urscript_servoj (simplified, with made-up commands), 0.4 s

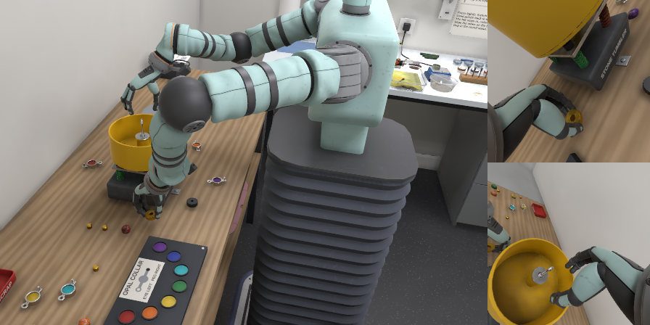R joints 60 14 -45 90 64 -98 63, 502 67 239, 0 0 -100, 84 54 -1, 50, tips 13 8 105, 18 71 106, 3 70 105. L joints 81 57 -125 104 25 -32 109, 428 240 40, -12 4 -99, -93 34 13, 22, tips 13 -21 104, 18 -55 105, 3 -55 105. Torso joints 342. Base. Camera 99 1081 822, 10 -82 -57, -98 -17 7
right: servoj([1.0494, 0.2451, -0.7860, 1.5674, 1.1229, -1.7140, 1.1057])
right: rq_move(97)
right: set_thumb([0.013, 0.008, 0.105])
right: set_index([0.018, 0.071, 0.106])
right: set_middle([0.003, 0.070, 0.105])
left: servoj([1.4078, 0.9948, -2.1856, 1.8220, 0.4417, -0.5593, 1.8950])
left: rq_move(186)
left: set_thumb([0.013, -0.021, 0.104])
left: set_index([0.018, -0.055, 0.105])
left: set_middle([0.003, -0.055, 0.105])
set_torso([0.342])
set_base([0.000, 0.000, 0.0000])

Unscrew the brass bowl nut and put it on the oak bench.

right: servoj([1.1244, 0.2233, -0.8609, 1.5144, 1.1428, -1.6462, 1.1171])
right: rq_move(96)
right: set_index([0.018, 0.071, 0.105])
left: servoj([1.3307, 0.9590, -2.1519, 1.7497, 0.3831, -0.5364, 1.8957])
left: rq_move(234)
left: set_thumb([0.014, -0.033, 0.101])
left: set_index([0.017, -0.049, 0.103])
left: set_middle([0.003, -0.050, 0.103])
set_base([0.000, 0.000, 0.0001])
